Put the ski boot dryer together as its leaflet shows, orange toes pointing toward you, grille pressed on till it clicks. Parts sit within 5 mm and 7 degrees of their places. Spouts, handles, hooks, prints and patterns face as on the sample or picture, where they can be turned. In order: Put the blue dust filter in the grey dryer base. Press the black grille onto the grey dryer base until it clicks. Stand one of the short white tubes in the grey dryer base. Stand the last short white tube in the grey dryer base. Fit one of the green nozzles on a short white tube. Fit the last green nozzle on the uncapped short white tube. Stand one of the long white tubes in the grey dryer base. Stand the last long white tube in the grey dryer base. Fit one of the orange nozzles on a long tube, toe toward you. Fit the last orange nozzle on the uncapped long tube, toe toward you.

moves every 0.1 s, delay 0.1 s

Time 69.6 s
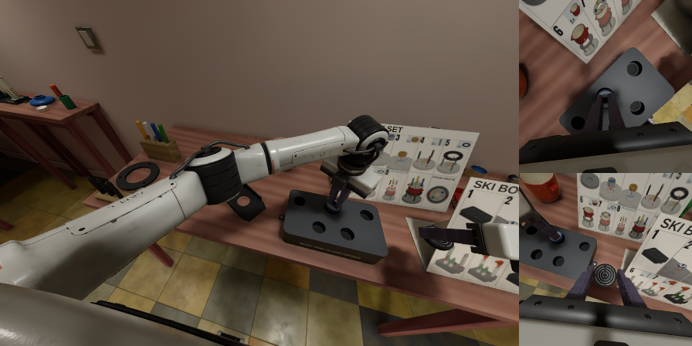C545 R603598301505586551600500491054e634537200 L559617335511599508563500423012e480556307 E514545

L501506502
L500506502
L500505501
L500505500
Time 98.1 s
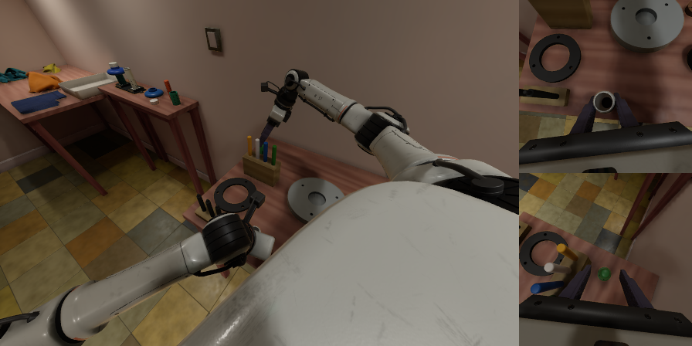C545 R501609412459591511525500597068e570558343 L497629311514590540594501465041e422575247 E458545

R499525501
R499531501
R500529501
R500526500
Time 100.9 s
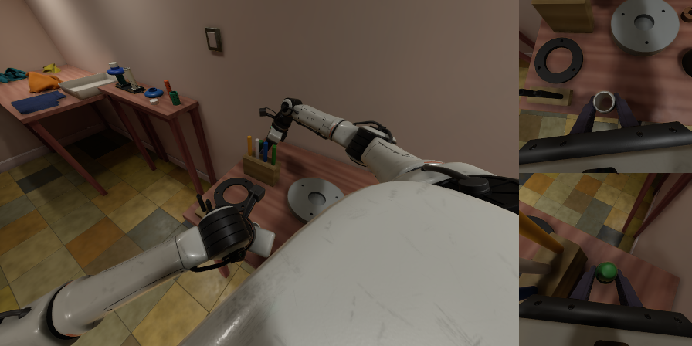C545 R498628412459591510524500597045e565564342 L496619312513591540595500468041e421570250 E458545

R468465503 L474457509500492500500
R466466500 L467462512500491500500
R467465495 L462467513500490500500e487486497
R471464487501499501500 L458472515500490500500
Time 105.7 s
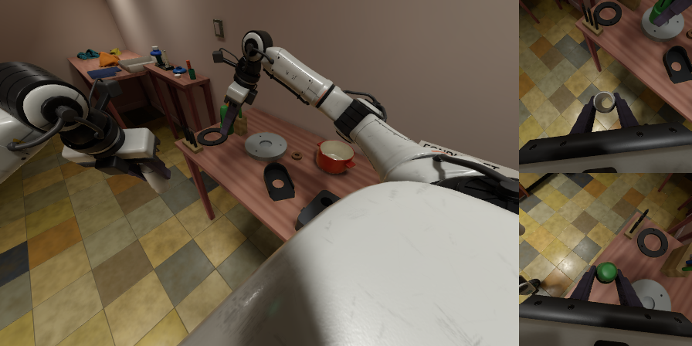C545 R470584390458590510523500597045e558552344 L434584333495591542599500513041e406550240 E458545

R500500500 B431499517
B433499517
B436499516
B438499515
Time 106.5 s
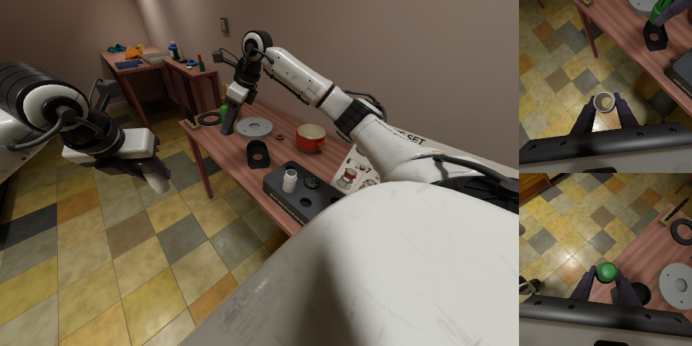C545 R470583390458590510523500597045e558552345 L433584333494591542599500513041e405550241 E458545

B456500510
B461499509
B467499508
B472500507
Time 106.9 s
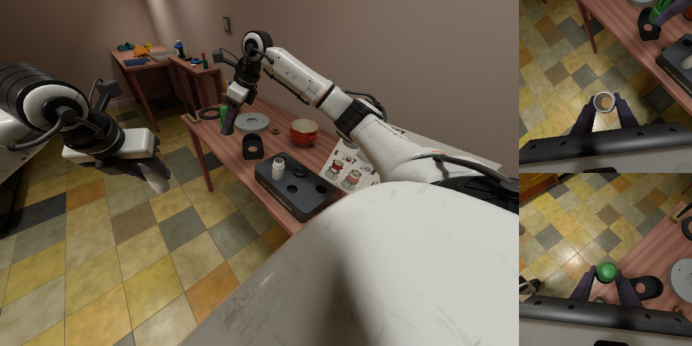C545 R470583390458590510523500597045e557552346 L433584333494591542599500513041e405550242 E458545

B477500506
B482500505
B487500503
B493500502
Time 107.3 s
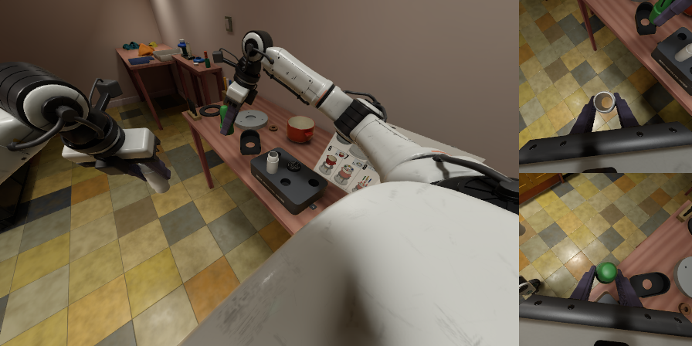C545 R470583390458590510523500597045e557552346 L434584333494591542599500513041e404550243 E458545

B498500499
B500500490
B500500477
R502499500 L502500500 B500500464
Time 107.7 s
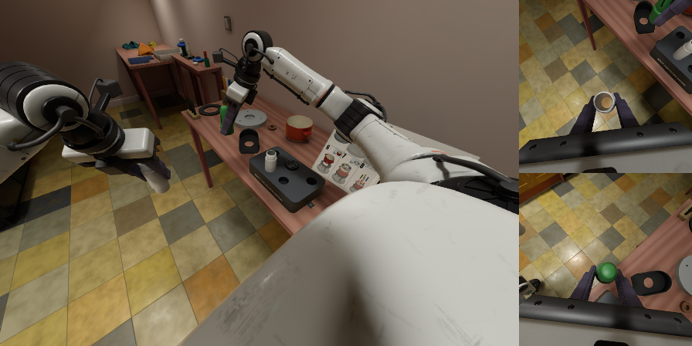C545 R470584390459591510523500597045e559552346 L434584333495591542599500513041e405550244 E458545

B500500453
R501500501 L501500501 B500500443
B500500435
R502500500 B500500429
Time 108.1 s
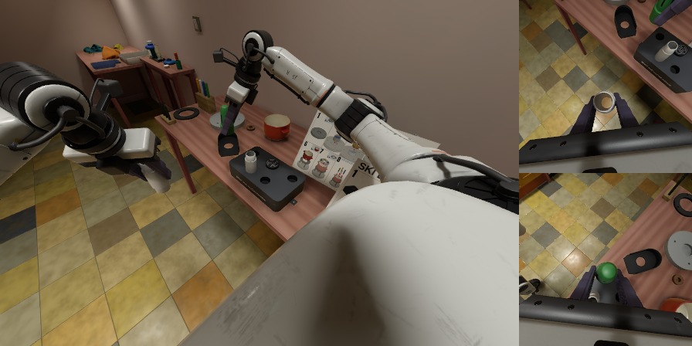C545 R471583390458590510523500597045e560552345 L434584333495591541599500513041e405550246 E458545

B499500427
B499500426
B500500428
B501500433
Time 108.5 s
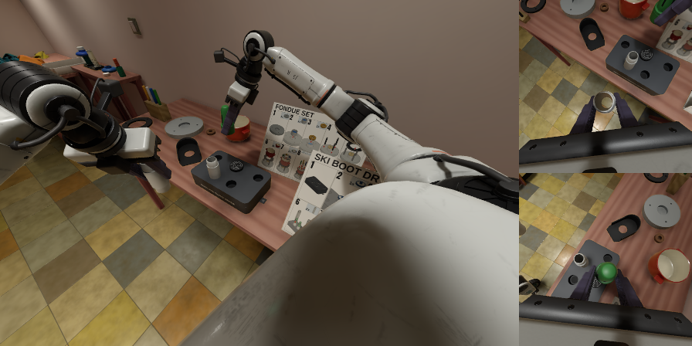C545 R471583390458590510523500597045e561552345 L434584333494591541599500513041e405550247 E458545

L500500500 B500500440
R499500500 B500500448
B500500458
B500500471
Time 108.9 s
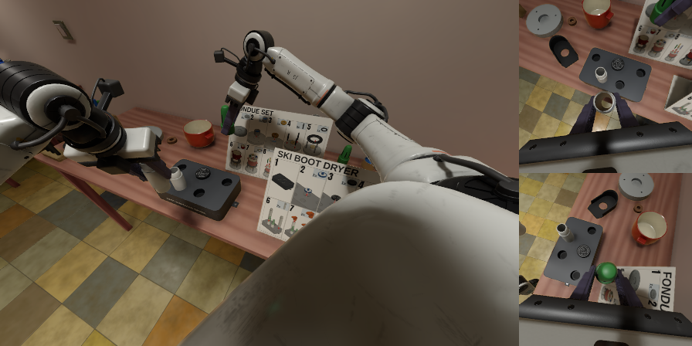C545 R471583390458590510523500597045e559552346 L434584333494591541599500513041e404550245 E458545

R498500499500500499500 B500500484
L498500499
hold
R499500500
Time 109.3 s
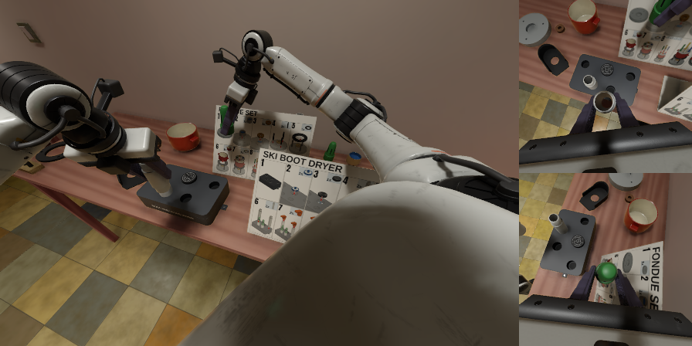C545 R470583390459591510523500597045e557552347 L434584333494591542599500513041e404550243 E458545

hold
hold
L501508505500499500500
L503518511500497500500
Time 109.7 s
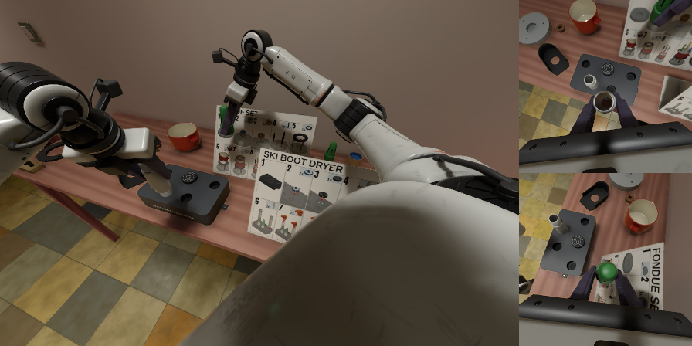C545 R470583390459591510523500597045e556552347 L434584333494591542599500513041e405551244 E458545

L505529517500494500500
L505536521501491500500
L505539522501490500500
L505537520501491500500
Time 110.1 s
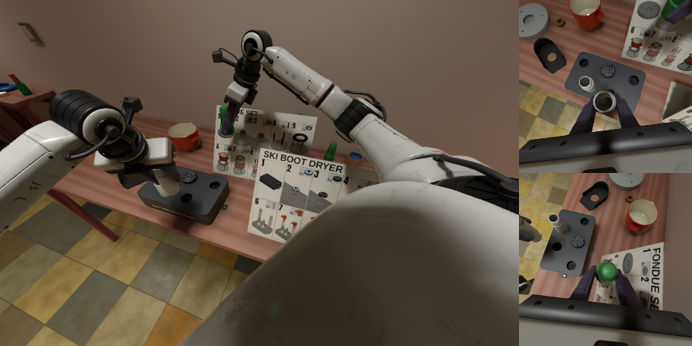C545 R470583390459591510523500597045e556552347 L435598341490591541597500523041e412556249 E458545

L503528514501494501500
L502518508501497501500
L501508503
hold
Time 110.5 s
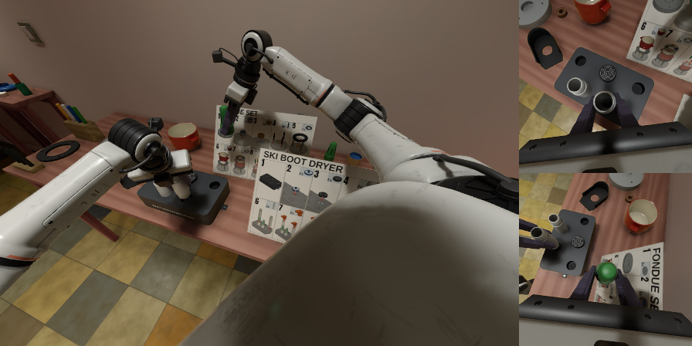C545 R470583390459591510523500597045e556552347 L437609346487591540595500531041e416559251 E458545

hold
L500500500
hold
L500503500
L500507499
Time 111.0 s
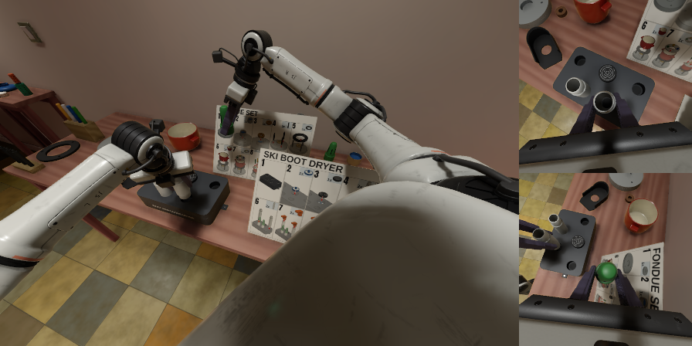C545 R470583390459591510523500597045e556552347 L437609346487590540595500531041e416559251 E458545

L500511499
L500514500
L500512500
hold
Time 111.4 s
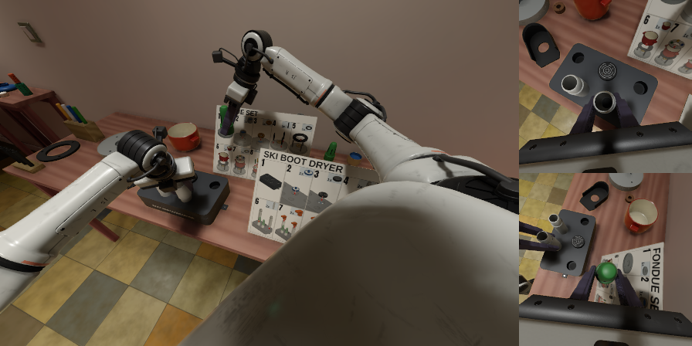C545 R470583390459591510523500597045e556552347 L437614346486590541595500531041e416561250 E458545

hold
L500504500
hold
L500507500
L500513500
L501517500
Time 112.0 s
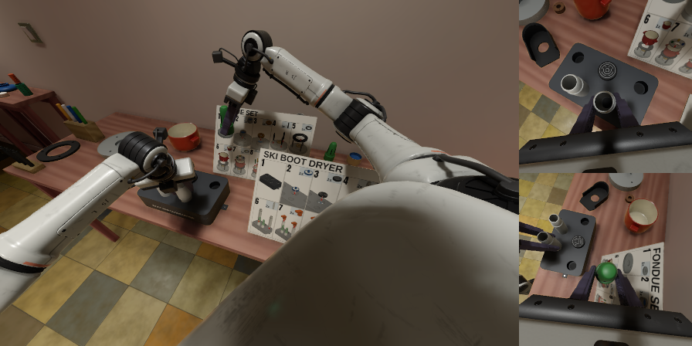C545 R470583390459591510523500597045e556552347 L437614346486590541595500531041e416562250 E458545

L500519500
L501516499
L500512499
hold
